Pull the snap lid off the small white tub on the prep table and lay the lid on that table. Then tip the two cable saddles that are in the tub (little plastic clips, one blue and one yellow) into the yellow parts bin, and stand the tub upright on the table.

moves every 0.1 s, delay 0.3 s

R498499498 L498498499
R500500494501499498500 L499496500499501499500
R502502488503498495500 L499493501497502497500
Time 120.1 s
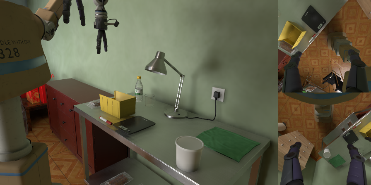C516 R446488426500600500507500600126t500426646i500574647e400430381 L454517501500600500493500400126t500575646i500426647e409437534

R505504479504496492500 L499489503495504495500
R509506471506494489500 L500484506494506492500
R514507468507492487500 L501481507493507490500
R517506471506492486500 L502480506492508490500
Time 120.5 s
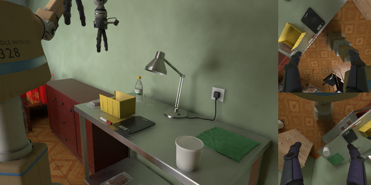C516 R448489421506600503503496600126t500426646i500574647e402427372 L455514502504600495490496401126t500575646i500426647e406439537

R521504475506492485500 L503479507492508489500e477512517
R525503479506493485500 L504480507492507489500e478511514
R528502483506493484500 L504480504492507489500
R532502486505493484500e504505475 L505480503493508488500
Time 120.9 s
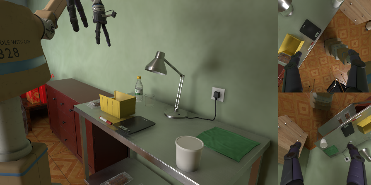C516 R457492409525595516489486598126t500426646i500574647e405426350 L457506505519597482477487404126t500575646i500426647e395444546

R535500489505493484500 L505480501494507488500
R538498493505493484500 L505481500493507488500
R541497497504494483500 L506481499493507488500
R545496502504494483500 L507481498494506487500
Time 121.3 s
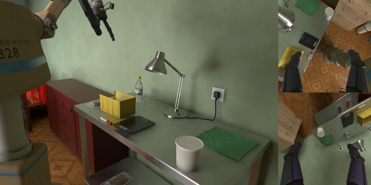C516 R472493404544585528475482595126t500426646i500574647e408428338 L460498507533589469463481409126t500575646i500426647e388451552

R547495506504494483500e520512502 L508481496494506487500
R549494508503495483500e521513507 L508481495494506486500
R548493511503496484500e523515510 L508481494494506486500
R547493513503496485500e525517513 L508481493494506486500
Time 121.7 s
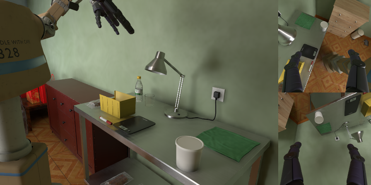C516 R492492406560571538462484591126t500426646i500574647e415433336 L464489506545578456450481415126t500575646i500426647e386460557

R547492515503497485500 L509481491494505486500
R547491516502497486500 L510482490495505486500
R546491518502497487500 L511482489495505485500
R545491519502497487500 L511482488495504485500
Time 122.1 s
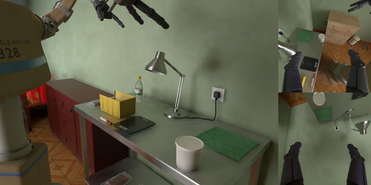C516 R514489412571555544454489588126t500426646i500574647e425440341 L469481504556563446440485421126t500575646i500426647e388468561

R543490520502498487500 L511483487495503486500
R540491518502499488500 L510485487495503487500
R533492515501499490500 L507488489496503489500
R521494511501499493500 L504491492498502492500
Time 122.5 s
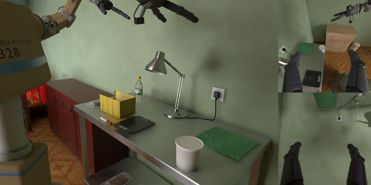C516 R535485421577541548449496586126t500426646i500574647e435451352 L475474499564546438433494426126t500575646i500426647e390475563

R511495507 L501494495499501495500
R502497502501500498500 L499496497
L498498498
hold
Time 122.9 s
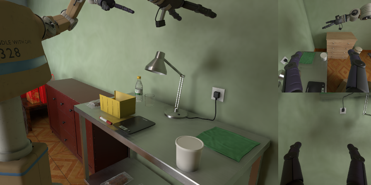C516 R546483427580533550447500585126t500426646i500574647e440460362 L478470496567536435430500428126t500575646i500426647e392478563

R498499499
hold
hold
L497498498
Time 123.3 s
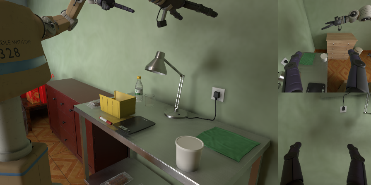C516 R546483427581532550447500585126t500426646i500574647e440461362 L478470496567536435430500428126t500575646i500426647e392478563

hold
L497498497
hold
hold
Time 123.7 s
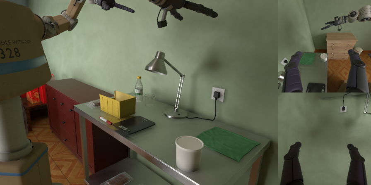C516 R546483427581532550447500585126t500426646i500574647e440461362 L478470496567536435430500428126t500575646i500426647e392478563

hold
R497501498e503509501 L498500499
R497504498e504513500 L498503499
R498507498e503516501 L498507499e500509500
R498509498e503518502 L498510499e500512500
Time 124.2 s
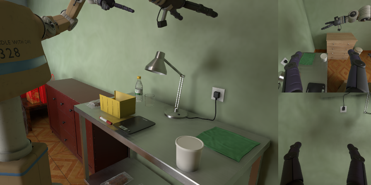C516 R546483427581532550447500585126t500426646i500574647e441462362 L478470496567536435430500428126t500575646i500426647e392478563

R498513498e502521502 L498513498e499513500
R497516498e502523502 L498516498e499516500
R497519498e502525502 L498518499e499519500
R497522499e502527502 L498521499e500522500
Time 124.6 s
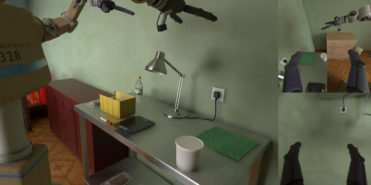C516 R547487427581532550447500585126t500426646i500574647e442469361 L478474496567536435430500428126t500575646i500426647e392484563

R497524499e503528501 L498523499e501525501
R498522498e502526502 L498522499e501523500
R498519498e501525503 L498519498e499519500
R497519498e502525503 L498519498e499519500
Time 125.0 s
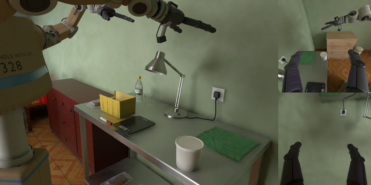C516 R546497427580532550447500585126t500426646i500574647e443479360 L478484496567536435430500428126t500575646i500426647e392494564

R497519498e501525503 L498519499e500520500
R498521498e501526503 L498521499e500522500
R498519499e501525504 L498519499e499520500
R498519499e501524503 L498519499e499520500
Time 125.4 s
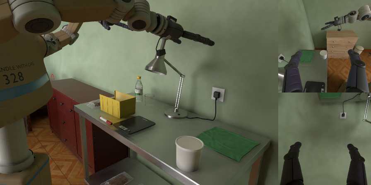C516 R546507427581532550447500585126t500426646i500574647e443489359 L478493495567536435430500428126t500575646i500426647e392503564

R497518499e501523503 L498518499e500519500
R497518498e501523503 L498518498e499518500
R498519498e501524503 L498519498e500519500
R498519498e501523503 L498519499e500520500
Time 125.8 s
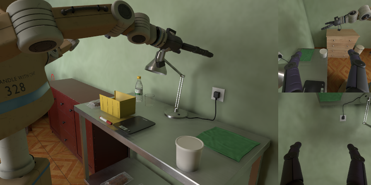C516 R547516427581532550447500585126t500426646i500574647e444499359 L478503496567536435430500428126t500575646i500426647e392512564

R498519499e501523503 L498518499e500520500
R497516499e501521504 L498515499e499516500
R497518498e501523503 L498518499e500519500
R498521498e501525503 L498521498e501522500
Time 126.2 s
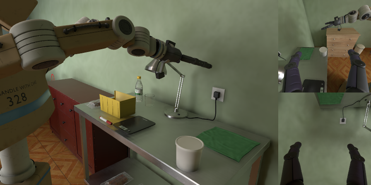C516 R547525427581532550447500585126t500426646i500574647e444509359 L478512496567536435430500428126t500575646i500426647e391521564

R498521499e502525503 L499521498e500522500
R498519499e502523503 L499519499e500520500
R498518498e501522502 L498518499e501520500
R497518499e501522503 L498518499e500520500
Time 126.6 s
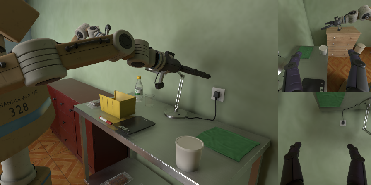C516 R547534427581532550447500585126t500426646i500574647e445519358 L478521495567536435430500428126t500575646i500426647e391530564

R497520499e502524503 L498520499e500521500
R498520498e502524503 L498520499e500521500
R498520498e502524502 L498519499e501521500
R498518498e502523502 L499518499e500519500
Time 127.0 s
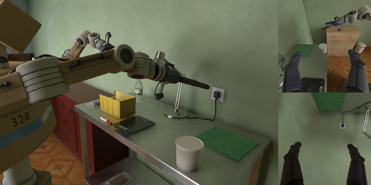C516 R546543427581532550447500585126t500426646i500574647e445528358 L478529496567536435430500428126t500575646i500426647e392539564

R498520498e502523502 L498519498e501520500
R498520498e502524502 L498520499e502522500
R498520499e502524502 L498520499e501522500
R498520499e502524502 L499520499e501521500
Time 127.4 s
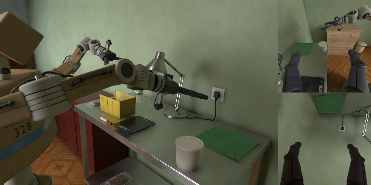C516 R546552427581532550447500585126t500426646i500574647e446538357 L478538496567536435430500428126t500575646i500426647e392548564

R498519499e502524502 L498519499e502522500
R498521499e502525502 L498520499e502523500
R498522499e503525501 L498521499e502523500
R498518499e502523501 L498518499e502521500
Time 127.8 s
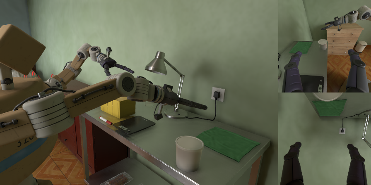C516 R547562427581532550447500585126t500426646i500574647e447548357 L478549496567536435430500428126t500575646i500426647e393558564

R498517498e502522502 L499517499e502520500
R498519498e503525501 L499521499e502522500
R498520499e503525501 L498520499e502523500
R498518499e503523502 L498517499e501520500
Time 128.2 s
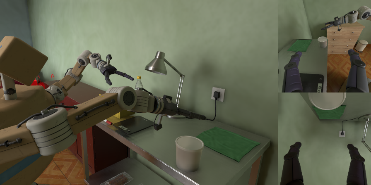C516 R547570427581532550447500585126t500426646i500574647e448558356 L478557496567536435430500428126t500575646i500426647e393568564

R498515499e502522502 L498515499e498516499
R498511498e502519503 L498512499e497513499
R497509498e502515503 L498509499e499510501
R498506499e502511502 L498506499e501508500
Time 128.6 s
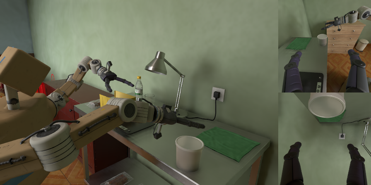C516 R546579427581532550447500585126t500426646i500574647e449568355 L478566495567536435430500428126t500575646i500426647e394577564

R498502499e501507503 Le501504501
hold
hold
hold
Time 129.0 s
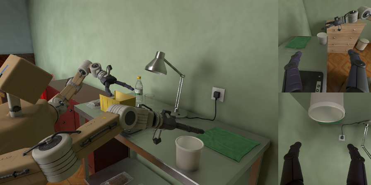C516 R546583427581532550447500585126t500426646i500574647e449572355 L478569496567536435430500428126t500575646i500426647e393580563

hold
R498500499 L499500499
R498505499e503513504 L499505499e499505500
R499513499e505527504 L499513498e498511500
R499518499e506533504 L499517499e497515500
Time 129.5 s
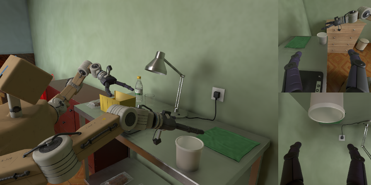C516 R546583427581532550447500585126t500426646i500574647e449572355 L478570496567536435430500428126t500575646i500426647e393580563

R498515499e505529503 L498515500e497515500
R497508499e503521504 L497508499e497508500
Re502510504 Le497501500
hold
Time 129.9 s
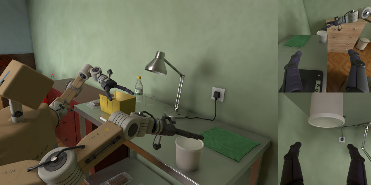C516 R546590427581532550447500585126t500426646i500574647e452585355 L478577496567536435430500428126t500575646i500426647e392586563

hold
hold
R504506503
R508513506
R511518508
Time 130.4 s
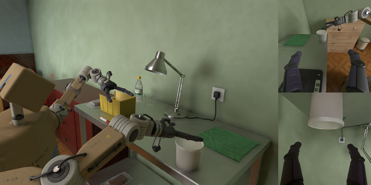C516 R546590427581532550447500585126t500426646i500574647e452587355 L478577495567536435430500428126t500575646i500426647e391586563

R511521508
R507521506
R503518502t500505500i500495500
R500515499500500500500
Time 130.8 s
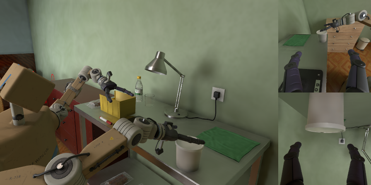C516 R551597430580532550447500585126t500426646i500574647e452590362 L478577495567536435430500428126t500575646i500426647e391586563

R498513499
R498508499t500504500i500496500
Ri500496500
Rt500503500i500496500
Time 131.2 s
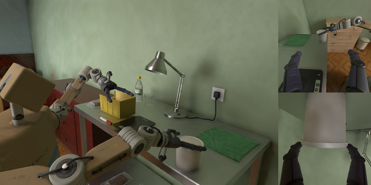C516 R553606432580532550447500585122t500430646i500569647e452594363 L478577495567536435430500428126t500575646i500426647e391586563

Rt500503500i500496500
Rt500503501i500494501
Rt500513503i500479503
Rt500522504i500465503
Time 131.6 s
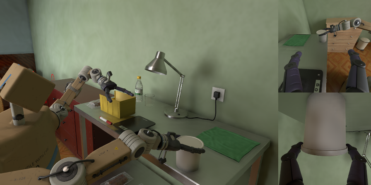C516 R553607432580532550447500585115t500433646i500565647e452595363 L478577495567536435430500428126t500575646i500426647e391586563

Rt500524503i500463502
Rt500526502i500462500
hold
hold
Ri500461500
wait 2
R497498498
R496497497
R496497497
hold
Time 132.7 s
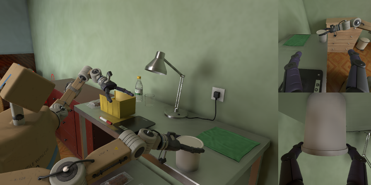C516 R553607432580532550447500585111t500436647i500564647e452595363 L478577495567536435430500428126t500575646i500426647e391586563

hold
hold
R496488500500499500500
R493478502500498500500 L498500498
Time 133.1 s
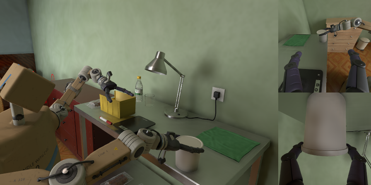C516 R552606431580532550447500585111t500436647i500564647e452595362 L478577495567536435430500428126t500575646i500426647e391586563

R483471509500493500500 L497501498
R473470517499489501500 L497502497
R464474523499485501500 L498502497
R458482527499482501500 L498503497
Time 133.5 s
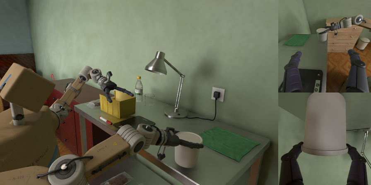C516 R549599433578532554443500582111t500436647i500564647e452590362 L477578495567536435430500428126t500575646i500426647e392587563

R456486528499481501500 L498503496
R457486528500481501500 L497503496
R457486529500481501500 L497503497e507509502
R456486530500481500500 L497503497e503505501
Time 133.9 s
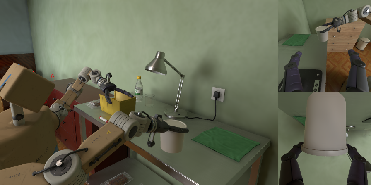C516 R532590445562534570425501566111t500436647i500564647e451586360 L477579494567536435430500428126t500575646i500426647e393589564

R457486529501481500500 L497503498e497500500
R457487528501481500500 L497503498500500500500e494499500
R458487528501481500500 L498501497e495498500
R462488526502483500500 L498501498e498500500
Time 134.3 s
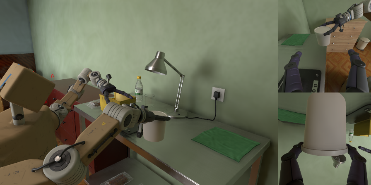C516 R513585458541534585410500543111t500436647i500564647e450583363 L477581493567536435430500428126t500575646i500426647e394590564

R471490519502488499500 Le500501500
R480493512501492499500 L499500498
R488496505500495500500
hold
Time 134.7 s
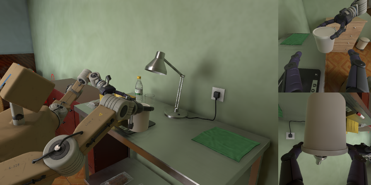C516 R497580470520532593402500521111t500436647i500564647e448579369 L476582493567535435430500428126t500575646i500426647e392590564

hold
hold
L498498499
hold
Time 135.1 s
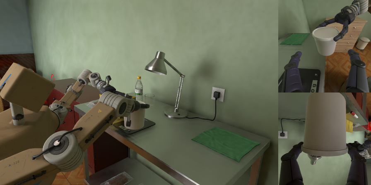C516 R495579471516532593401500517111t500436647i500564647e447578370 L476583492567535435430500428126t500575646i500426647e392590564

hold
L504502493e507500500
L510506487
L514509483
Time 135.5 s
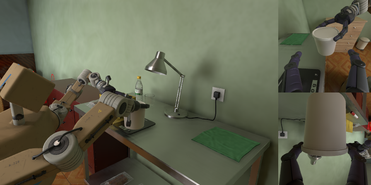C516 R495579471516532593401500517111t500436647i500564647e447578370 L476583493567535435430500428126t500575646i500426647e392590564

L517511480t500496500i500505500
L518512477t500495500
L519512477t500495500i500505500
R498499499 L519513478t500497501i500505501
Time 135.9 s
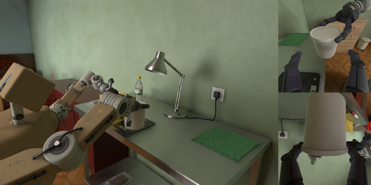C516 R495579472516532593401500517111t500436647i500564647e447578370 L483587486567536435430500428126t500574646i500427647e394582562

L518513478t500498500i500503500
L514510482t500497500i500504500
L509506487t500497499i500503499
L504502493t500497500i500504500
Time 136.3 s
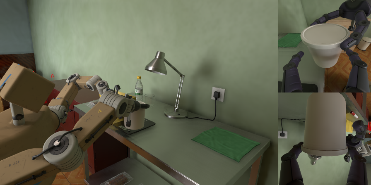C516 R495579471516532593401500517111t500436647i500564647e447578370 L493594475567536435430500429117t500568647i500434647e400569557

Lt500497500i500504500
Lt500497500i500505500
Lt500497500
L499498499t500497500i500504500
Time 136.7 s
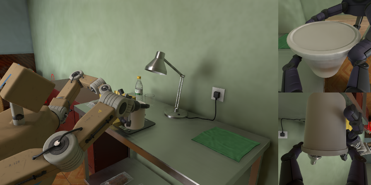C516 R495579471516532593401500517111t500436647i500564647e447578370 L495596473567536435430500428110t500565646i500438647e404566555

Lt500497500i500504500
Lt500497500i500505500
Lt500497500i500505500
Lt500497500i500505500
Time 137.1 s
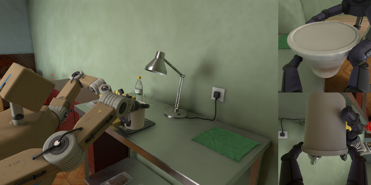C516 R495579471516532593401500517111t500436647i500564647e447578370 L495596473567535435430500428101t500561646i500443647e404566555

Lt500499500i500503500
Lt500492501i500513501
Lt500485501i500523500
Lt500482501i500528499
Lt500481500i500529498
Lt500480500
hold
Lt500481500
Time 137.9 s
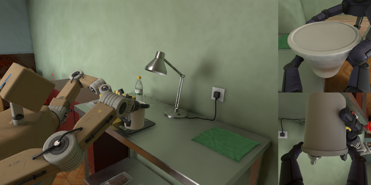C516 R495579472516532593401500517111t500436647i500564647e447578370 L495596473567535435430500429093t500557646i500447647e404566555

L499498500
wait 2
L498498499
Re500497494
Re500493490
Re499488485
R498499498e498490490
Re498492493
R499498498501500499500e498491495
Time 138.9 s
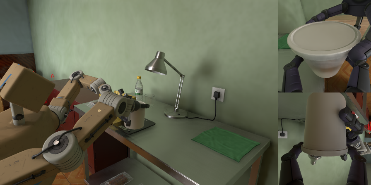C516 R495579472516532593401500517111t500436647i500564647e447575367 L495595473567535435430500428093t500557646i500447647e404566555

R499495498e497490496
R498490498t500523502i500460500
R498485499
R498481499
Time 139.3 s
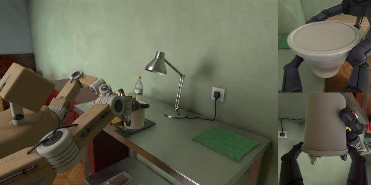C516 R495579472516532593401500516111t500436647i500564647e446571364 L495595473567535435430500428093t500557646i500447647e404566555

R498482498
R498482498
R498487499
hold
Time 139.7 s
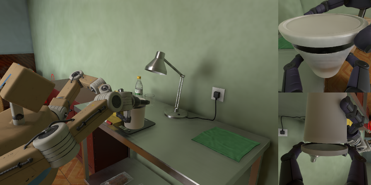C516 R495573472516532594401500516111t500435647i500563647e444568366 L495595473567535435430500428093t500557646i500447647e404566555

L499498499
hold
hold
hold
